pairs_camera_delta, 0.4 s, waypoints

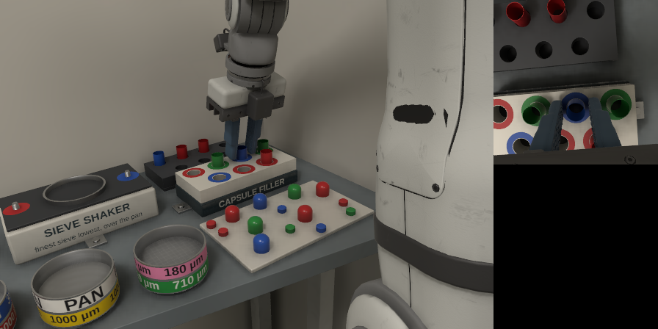R -9 -27 663, -10 80 59, 83 -26 50, 27. Camera 305, -5 -91 -41

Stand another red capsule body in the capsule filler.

position x=-30 y=-39 z=+19
